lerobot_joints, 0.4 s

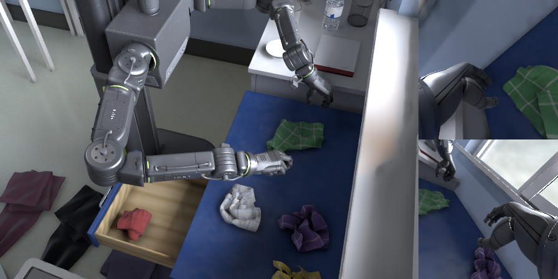R joints 69 81 -78 109 101 -19 -19, 545 -291 260, 39 27 -88, 73 50 47, 36, tips 13 15 104, 20 63 105, 5 64 105, -8 34 55, -18 33 50. L joints 89 25 -98 89 53 -70 77, 609 57 199, -1 0 -100, -100 -5 1, 29, tips 13 -19 104, 18 -61 105, 3 -60 105, -11 -61 102, -23 -63 92. Torso joints 563. Base. Camera 606 -992 1217, -23 60 -77, 95 32 -3
{"right_j1.pos": 69.0, "right_j2.pos": 80.8, "right_j3.pos": -77.7, "right_j4.pos": 109.3, "right_j5.pos": 101.3, "right_j6.pos": -19.0, "right_j7.pos": -19.0, "right_grip.pos": 44, "right_thumb_x.pos": 12.7, "right_thumb_y.pos": 15.0, "right_thumb_z.pos": 104.3, "right_index_x.pos": 19.9, "right_index_y.pos": 63.2, "right_index_z.pos": 105.2, "right_middle_x.pos": 5.2, "right_middle_y.pos": 63.7, "right_middle_z.pos": 105.0, "right_ring_x.pos": -8.4, "right_ring_y.pos": 33.7, "right_ring_z.pos": 55.5, "right_little_x.pos": -18.0, "right_little_y.pos": 32.8, "right_little_z.pos": 49.9, "left_j1.pos": 88.7, "left_j2.pos": 24.9, "left_j3.pos": -97.9, "left_j4.pos": 89.4, "left_j5.pos": 52.8, "left_j6.pos": -69.9, "left_j7.pos": 76.9, "left_grip.pos": 36, "left_thumb_x.pos": 12.6, "left_thumb_y.pos": -18.7, "left_thumb_z.pos": 104.1, "left_index_x.pos": 18.1, "left_index_y.pos": -60.7, "left_index_z.pos": 104.8, "left_middle_x.pos": 3.3, "left_middle_y.pos": -60.1, "left_middle_z.pos": 105.1, "left_ring_x.pos": -10.7, "left_ring_y.pos": -61.3, "left_ring_z.pos": 102.1, "left_little_x.pos": -23.4, "left_little_y.pos": -63.2, "left_little_z.pos": 91.7, "t1.pos": 562.9, "forward.pos": 0.0, "left.pos": 0.0, "turn_left.pos": 0.0}

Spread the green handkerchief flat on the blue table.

{"right_j1.pos": 68.7, "right_j2.pos": 80.7, "right_j3.pos": -77.8, "right_j4.pos": 109.2, "right_j5.pos": 101.5, "right_j6.pos": -18.6, "right_j7.pos": -19.4, "right_grip.pos": 44, "right_thumb_x.pos": 12.8, "right_thumb_y.pos": 15.2, "right_thumb_z.pos": 104.3, "right_index_x.pos": 20.0, "right_index_y.pos": 64.1, "right_index_z.pos": 105.2, "right_middle_x.pos": 5.2, "right_middle_y.pos": 63.7, "right_middle_z.pos": 105.1, "right_ring_x.pos": -8.5, "right_ring_y.pos": 33.7, "right_ring_z.pos": 55.6, "right_little_x.pos": -17.7, "right_little_y.pos": 32.8, "right_little_z.pos": 49.9, "left_j1.pos": 85.0, "left_j2.pos": 14.7, "left_j3.pos": -102.8, "left_j4.pos": 75.7, "left_j5.pos": 50.3, "left_j6.pos": -71.2, "left_j7.pos": 90.0, "left_grip.pos": 37, "left_thumb_x.pos": 12.9, "left_thumb_y.pos": -18.8, "left_thumb_z.pos": 104.0, "left_index_x.pos": 18.1, "left_index_y.pos": -61.4, "left_index_z.pos": 104.9, "left_middle_x.pos": 3.3, "left_middle_y.pos": -59.8, "left_middle_z.pos": 104.6, "left_ring_x.pos": -10.7, "left_ring_y.pos": -61.5, "left_ring_z.pos": 102.1, "left_little_x.pos": -23.4, "left_little_y.pos": -63.0, "left_little_z.pos": 91.7, "t1.pos": 565.8, "forward.pos": -0.2, "left.pos": -0.1, "turn_left.pos": 0.0}
